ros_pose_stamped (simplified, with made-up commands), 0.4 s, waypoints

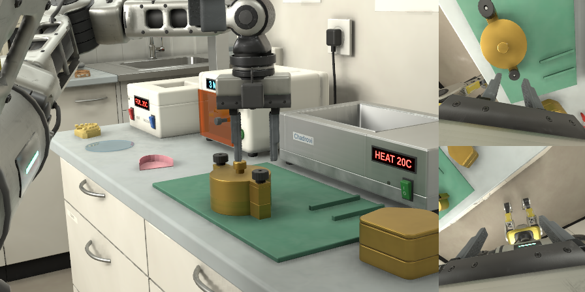R 278 29 1249, 0 0 -100, 0 -100 0, 110. L 386 394 1024, 0 0 -100, 97 -24 0, 44. Base. Camera 212 -593 1271, 11 97 -23, 99 -13 -4
right_pose: {position: {x: 0.2783, y: 0.0286, z: 1.2494}, orientation: {x: -1.000, y: 0.000, z: 0.000, w: 0.000}}
right_gripper: {position: 0.1100}
left_pose: {position: {x: 0.3858, y: 0.3942, z: 1.0237}, orientation: {x: 0.787, y: 0.617, z: 0.000, w: 0.001}}
left_gripper: {position: 0.0438}
base: {forward: 0.0000, left: 0.0000, turn_left: 0.000}

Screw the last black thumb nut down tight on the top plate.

right_pose: {position: {x: 0.2779, y: 0.0287, z: 1.2494}, orientation: {x: -1.000, y: 0.000, z: 0.000, w: 0.000}}
left_pose: {position: {x: 0.3295, y: 0.3945, z: 1.0781}, orientation: {x: 0.787, y: 0.618, z: -0.001, w: 0.001}}
base: {forward: -0.0001, left: 0.0000, turn_left: 0.000}
